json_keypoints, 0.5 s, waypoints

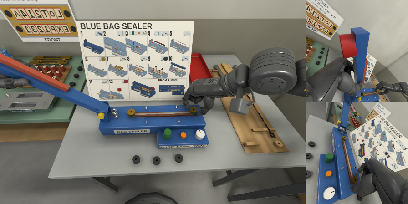R 421 -165 91, 0 1 -100, 67 74 0, 18, tips 15 24 125, 15 70 126, 6 44 74, -10 40 66, -22 39 59. L 432 269 243, -3 -99 -17, -100 3 0, 16, tips 15 -25 124, 15 -66 126, 6 -45 62, -10 -43 55, -22 -41 51. Base. Head -4 40. Camera 167 -5 445, 63 -5 -77, -7 -100 1
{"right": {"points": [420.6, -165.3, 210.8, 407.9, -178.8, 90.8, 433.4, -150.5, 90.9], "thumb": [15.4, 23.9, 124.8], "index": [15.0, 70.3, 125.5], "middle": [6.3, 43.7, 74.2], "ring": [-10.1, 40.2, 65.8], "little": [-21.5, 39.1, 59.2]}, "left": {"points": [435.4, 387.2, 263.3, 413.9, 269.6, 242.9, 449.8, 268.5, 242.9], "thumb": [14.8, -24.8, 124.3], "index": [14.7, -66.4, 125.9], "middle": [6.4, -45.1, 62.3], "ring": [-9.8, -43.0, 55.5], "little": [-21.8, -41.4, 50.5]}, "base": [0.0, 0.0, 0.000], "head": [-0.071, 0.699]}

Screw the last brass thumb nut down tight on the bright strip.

{"right": {"points": [420.2, -165.5, 209.2, 411.0, -175.0, 89.2, 429.1, -155.0, 89.3], "thumb": [14.5, 32.1, 124.9], "index": [15.1, 63.0, 125.6], "middle": [6.2, 43.8, 74.5], "ring": [-10.2, 39.9, 66.1], "little": [-21.1, 39.0, 58.7]}, "left": {"points": [435.6, 387.2, 263.5, 421.4, 269.3, 243.2, 442.5, 268.7, 243.1], "thumb": [17.5, -39.7, 120.5], "index": [16.8, -50.8, 121.6], "middle": [6.4, -45.2, 62.3], "ring": [-9.9, -43.2, 55.1], "little": [-21.4, -41.4, 50.6]}, "base": [0.1, -0.1, 0.000]}
